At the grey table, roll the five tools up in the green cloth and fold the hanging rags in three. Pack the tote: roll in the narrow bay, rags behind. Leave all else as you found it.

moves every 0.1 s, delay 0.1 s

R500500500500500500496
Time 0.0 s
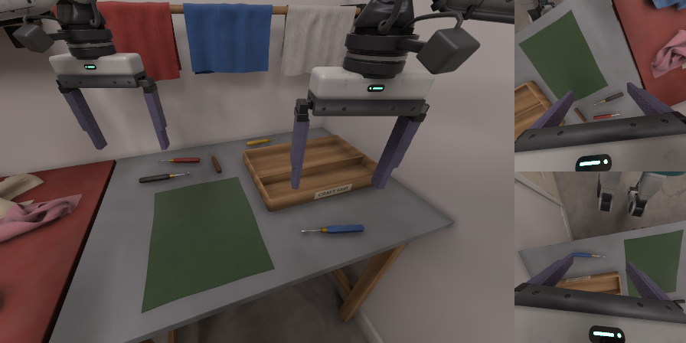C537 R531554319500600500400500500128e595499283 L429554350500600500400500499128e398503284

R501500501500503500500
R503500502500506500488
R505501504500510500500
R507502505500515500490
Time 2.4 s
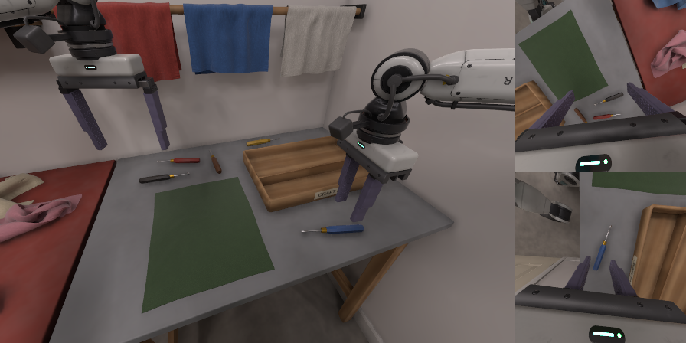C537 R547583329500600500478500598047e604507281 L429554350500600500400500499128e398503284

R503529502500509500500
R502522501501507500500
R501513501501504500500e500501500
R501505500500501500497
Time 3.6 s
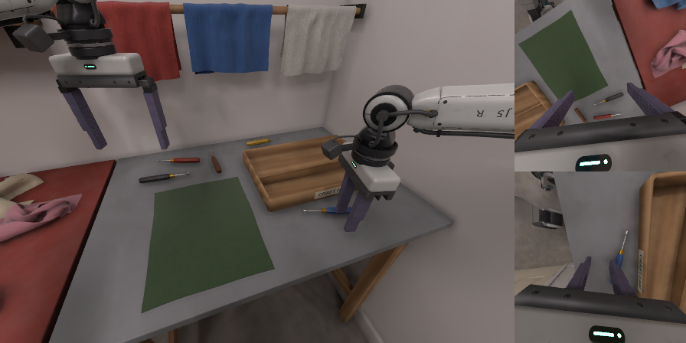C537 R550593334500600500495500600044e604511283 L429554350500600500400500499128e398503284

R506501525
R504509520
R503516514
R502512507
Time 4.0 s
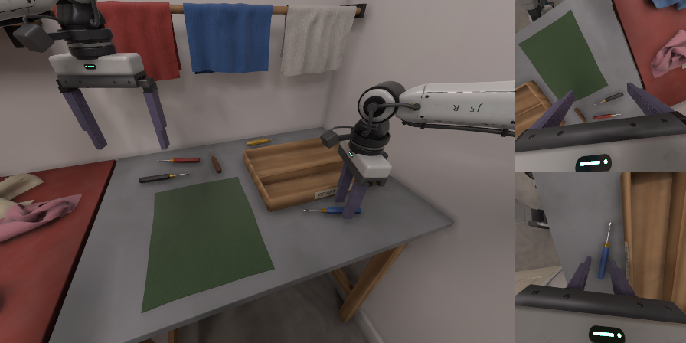C537 R552595343500600499497501600044e600513287 L430554350500600500400500500128e398503284

R500504502
hold
hold
hold
R500502500
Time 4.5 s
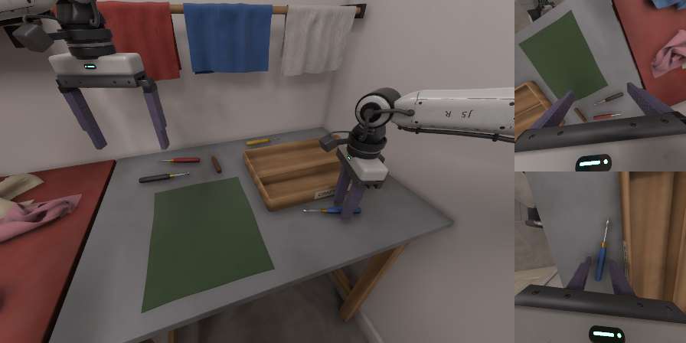C537 R552597344500600500497500600044e599515288 L429554350500600500400500499128e398503284

R500504500
R500504500
R500504500
R500503500
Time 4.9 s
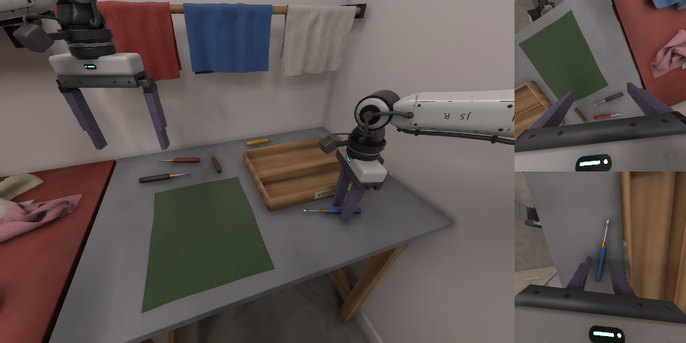C537 R552599344500600500497500600044e599515288 L429554350500600500400500499128e398503284

R500503500
R500502500
R500502500
R500502500
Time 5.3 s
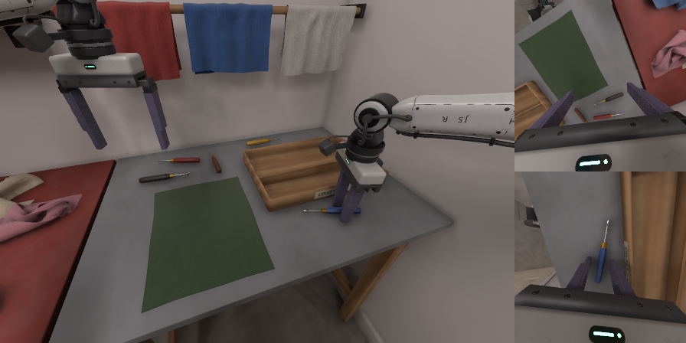C537 R552600344500600500497500600044e599516288 L429554350500600500400500499128e398503284

R500502500
R500502500
R500503500
R500504500
R500505500
R500500500
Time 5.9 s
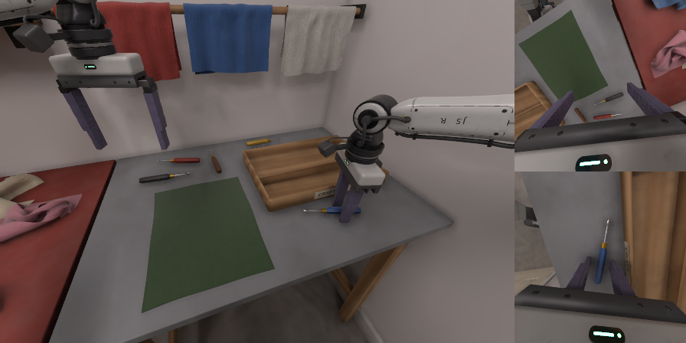C536 R552601344500600500497500600044e599516288 L430554350500600500400500500128e398503284

hold
hold
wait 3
R500500500500500500496
R500499500
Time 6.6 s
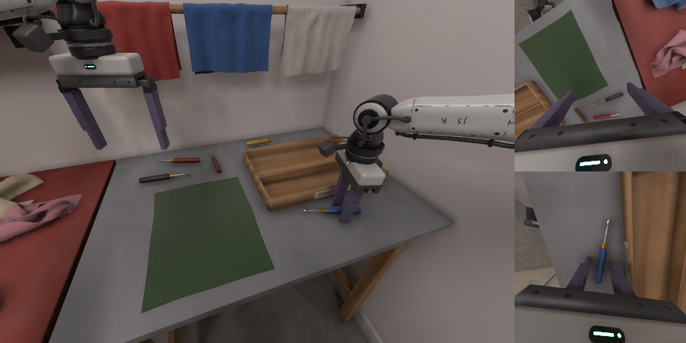C537 R552600344500600500497500600044e599516288 L429554350500600500400500499128e398503284

hold
R500499500500500500496
hold
R500500500500500500496
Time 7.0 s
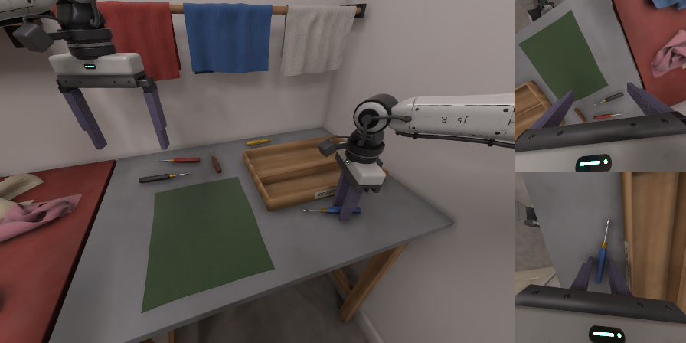C537 R552600344500600500497500600036e599516288 L429554350500600500400500499128e398503284

hold
R500500500500500500496
hold
R500500500500500500496
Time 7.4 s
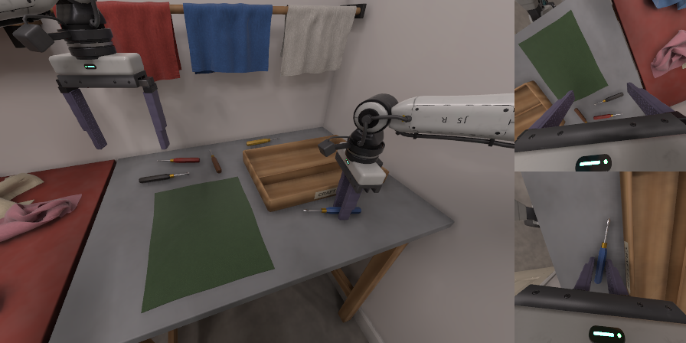C537 R552600344500600500497500600028e599516288 L430554350500600500400500500128e398503284

hold
R500500500500500500496
hold
R500500500500500500496
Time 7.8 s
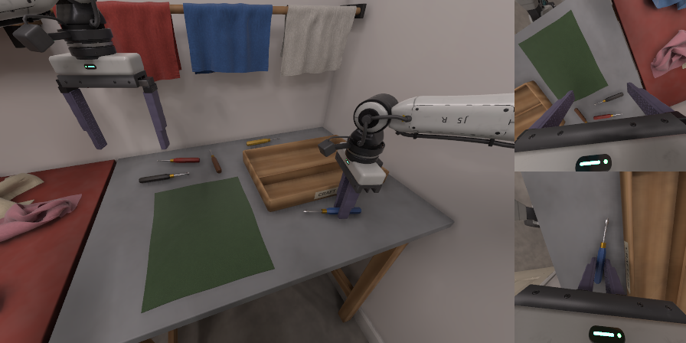C537 R552600344500600500497500600020e599516288 L429554350500600500400500500128e398503284

hold
R500500500500500500496
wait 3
R497482498
R494464496501501500500
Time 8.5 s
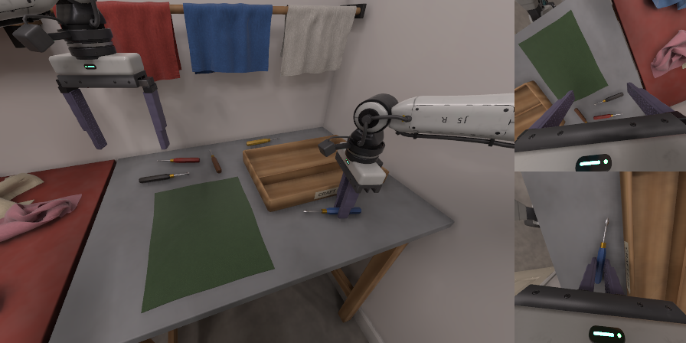C537 R552597344500600500497500600018e599515288 L429554350500600500400500499128e398503284

R487461491
R480468485499501500500
R472475482499501500500
R468481479e488484500
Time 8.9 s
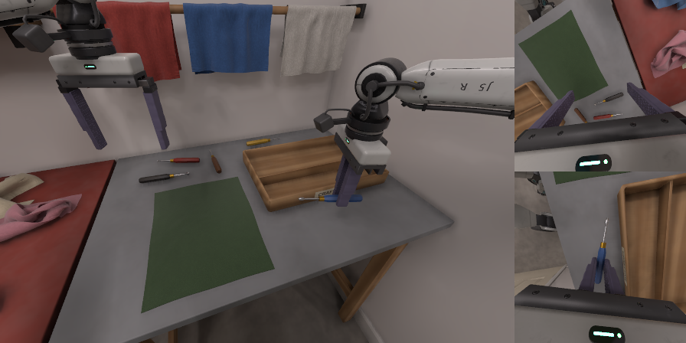C537 R545584339500600501499499600018e598509286 L429554350500600500400500499128e398503284

R466489477500501500500e487486501
R467494478e486490503
R479498487
R493499496
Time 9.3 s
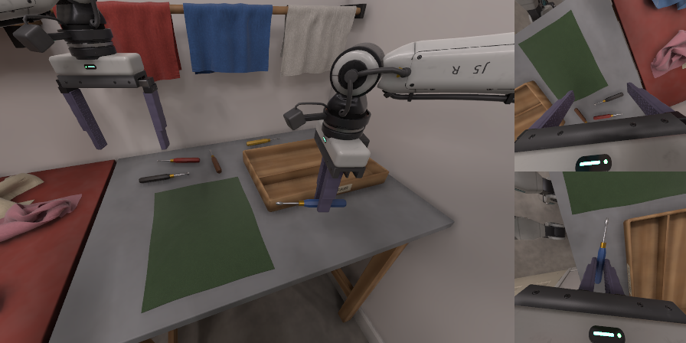C537 R531579330501600501500499600018e593503287 L430554350500600500400500499128e398503284

hold
hold
B501500501
B506500510
